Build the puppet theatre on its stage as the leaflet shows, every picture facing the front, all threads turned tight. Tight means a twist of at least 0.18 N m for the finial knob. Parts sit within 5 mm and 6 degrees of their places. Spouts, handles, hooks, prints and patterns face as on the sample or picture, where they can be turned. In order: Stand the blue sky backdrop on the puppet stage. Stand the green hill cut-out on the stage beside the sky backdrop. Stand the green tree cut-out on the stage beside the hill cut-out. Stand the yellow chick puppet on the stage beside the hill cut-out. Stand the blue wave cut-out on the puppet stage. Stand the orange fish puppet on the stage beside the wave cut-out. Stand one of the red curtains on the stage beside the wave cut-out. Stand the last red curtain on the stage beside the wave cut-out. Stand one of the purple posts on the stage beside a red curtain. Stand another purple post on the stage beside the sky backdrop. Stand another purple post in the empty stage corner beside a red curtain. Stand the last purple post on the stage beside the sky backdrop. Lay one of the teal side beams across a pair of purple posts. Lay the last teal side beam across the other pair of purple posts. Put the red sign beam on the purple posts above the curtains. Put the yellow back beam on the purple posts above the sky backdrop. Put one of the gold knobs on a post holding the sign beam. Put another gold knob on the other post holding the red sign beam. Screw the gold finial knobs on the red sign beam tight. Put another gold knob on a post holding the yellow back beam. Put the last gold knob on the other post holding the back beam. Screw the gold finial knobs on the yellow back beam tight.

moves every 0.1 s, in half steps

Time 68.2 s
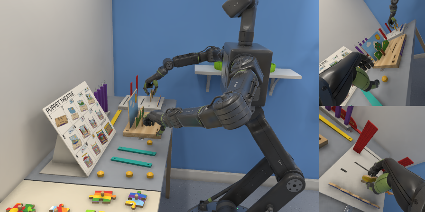C519 R488633703500600500400500510019t515530624i524564625m507564625r490540566l479540559e586567708 L498629547474587541547549426045t515483624i521424625m504423625r488422622l473421609e554569449

hold
Rt500504500i500495500m500496500
Rt500504500i500495500m500496500
Ri500495500m500496500
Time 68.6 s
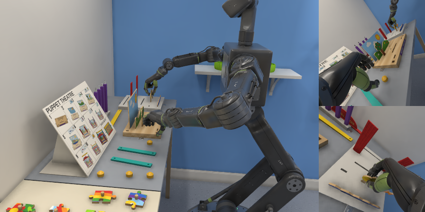C519 R488633703500600500400500510008t515535624i524558625m507558625r490540566l479540559e586567708 L498629548474587541547549426045t515483624i521424625m504423625r488422622l473421609e554569449

Rt500504500i500495500m500495500
Rt500504500i500495500m500495500
Rt500504500i500495500m500495500
Rt500501500i500499500m500499500
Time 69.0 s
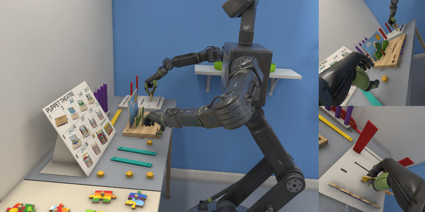C519 R487633703500600500400500510002t515536625i524554626m507554626r490540566l479540559e586567708 L498629547474587541547549426045t515483624i521424625m504423625r488422622l473421609e554569449

Rt501507497i499497498m499498498r500500499
Rt501513495i498495497m499496497r500500497l500500497
Rt502516494i498493497m499494496
Rr500500497
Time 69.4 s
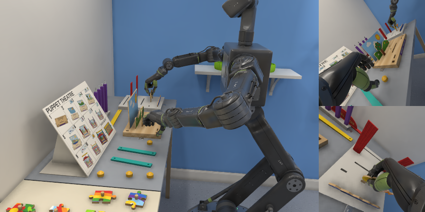C519 R487633703500600500400500510000t515539624i524554625m506554625r490540563l479540557e586567708 L498629547474587541547549426045t515483624i521424625m504423625r488422622l473421609e554569449

Rm500494497r500500497l501501498
Rt501514495i498492497l501501498
Rr500500497l501501498
Rr500500497l500500498
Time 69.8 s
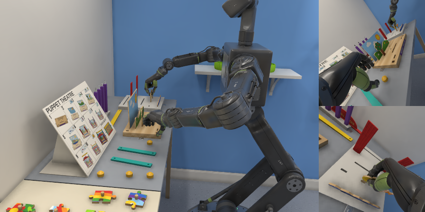C519 R488633703500600500400500510000t515539624i523554625m507554624r490540560l479541554e586567708 L498629548474587541547549426045t515483624i521424625m504423625r488422622l473421609e554569449

hold
Rr500501497l500500498
R501496499
R501496496
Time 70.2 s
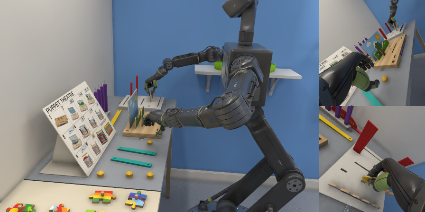C519 R487633703500600500400500510000t515538624i523554625m507554624r491541557l479541552e586567708 L498629547474587541547549426045t515483624i521424625m504423625r488422622l473421609e554569449

Ri499493497r499501499l500501499
hold
hold
R501480499r500502499
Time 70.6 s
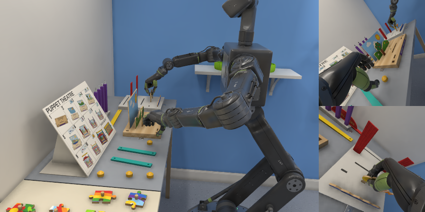C519 R487633703500600500400500510000t515538624i524553625m507554624r490542556l478542551e586567708 L498629547474587541547549426045t515483624i521424625m504423625r488422622l473421609e554569449

R501464496
R503460484500502503500
R504466466499502507500
R506478433498500511500
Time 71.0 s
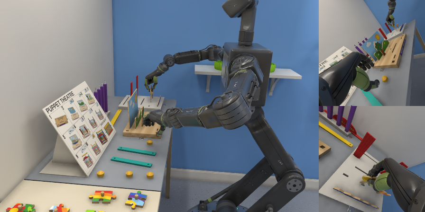C519 R487625697496600500401496511000t515539624i524553625m507554625r490543556l478542551e588565708 L498629548474587541547549426045t515483624i521424625m504423625r488422622l473421609e554569449

R507490405497500516500
R507494389496502520500e503502500
R508494382496502523500e496508499
R507496381496502523500e483522495
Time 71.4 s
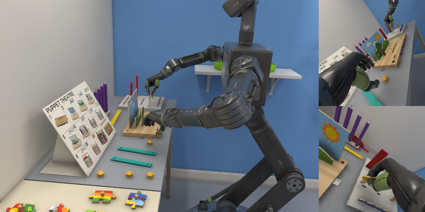C519 R488624672480598497403481512000t515539624i524553625m507554625r490543556l478542551e588566708 L498629547474587541547549426045t515483624i521424625m504423625r488422622l473421609e554569449

R507498381494502522500
R507494381494500522500
R508494382496500523500
R507496383496502523500
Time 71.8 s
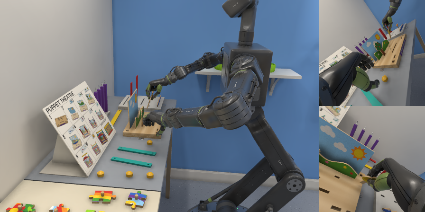C519 R489623646464593494407465513000t515539624i524553625m507554625r490543556l478542551e580577705 L498629547474587541547549426045t515483624i521424625m504423625r488422622l473421609e554569449

R507496386497502521500
R507500402497502519500
R505506422497500516500e463560454
R503518454498500509500e480536472
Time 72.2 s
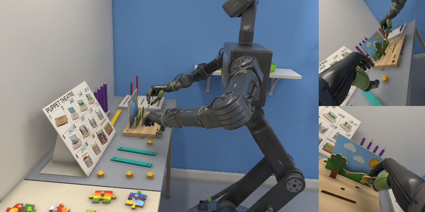C519 R489624625452587492413454515000t515539624i524553625m507554625r490543556l478542551e571593695 L497629547474587541547549426045t515483624i521424625m504423625r488422622l473421609e554569449

R502526486
R503520500
hold
R501498501501500501500
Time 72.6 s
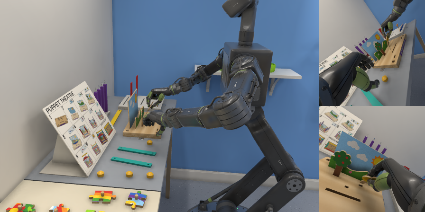C519 R489627625452587492413453516000t515539624i524553625m507554625r490543556l478542551e570596694 L498629547474587541547549426045t515483624i521424625m504423625r488422622l473421609e554569449

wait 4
R501498501
hold
R503498503
hold
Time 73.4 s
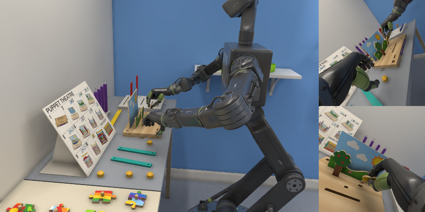C519 R489627625452587492413453515000t515539624i524553625m507554625r490543556l478542551e570596694 L498629547474587541547549426045t515483624i521424625m504423625r488422622l473421609e554569449

R501498501
hold
R503504500497502500500
R506512500495506503500
R510514501
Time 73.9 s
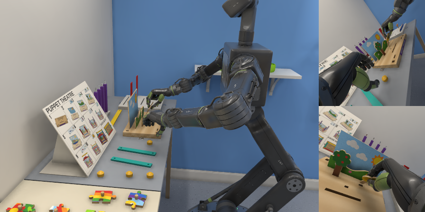C519 R490629625451587492414453518000t515539624i524553625m507554625r490543556l478542551e571597693 L498629547474587541547549426045t515483624i521424625m504423625r488422622l473421609e554569449

R510508501499502501500
R509502502499500499500
R506500502498500493500
R496498504500498484500
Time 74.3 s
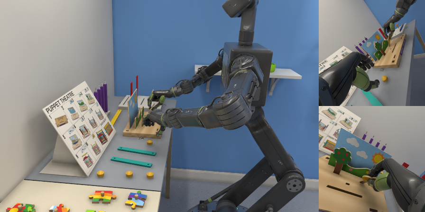C519 R491630625452587491413454519000t515538624i524553625m507554625r490543556l478542551e572597693 L498629547474587541547549426045t515483624i521424625m504423625r488422622l473421609e554569449

R485494502504498474500
R479494500507496468500
R476494497508496467500
R477496496508498470500e446480482
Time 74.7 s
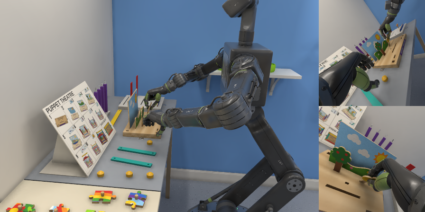C519 R487630626472596494405474516000t515538624i524553625m507554625r490543556l478542551e563593692 L498629547474587541547549426045t515483624i521424625m504423625r488422622l473421609e554569449

R478500494507498477500
R481502494507500483500t503514495
R486504495508500488500
R490502496
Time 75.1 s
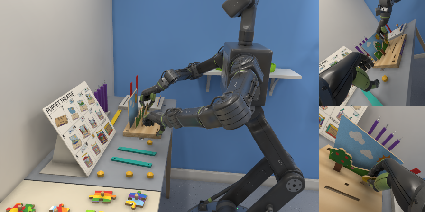C519 R483631624487599500402487514000t515538624i524553625m507554625r490543556l478542551e554591687 L497629547474587541547549426045t515483624i521424625m504423625r488422622l473421609e554569449

R496500499501500499500
hold
hold
R501500501t501507498i499496499m500497499
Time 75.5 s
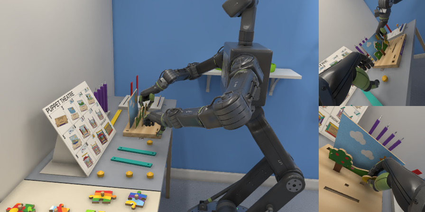C519 R482631624488599500402488514000t515539624i524554625m507554625r490543556l478542551e554591686 L498629547474587541547549426045t515483624i521424625m504423625r488422622l473421609e555569449

R501502501t499500500i500499500m500499500
Rt500498500i500502500m500502500
R503496500t500496500i500504500m500504500
R504482501t500492500i500511500m500509500r500499502l500499501
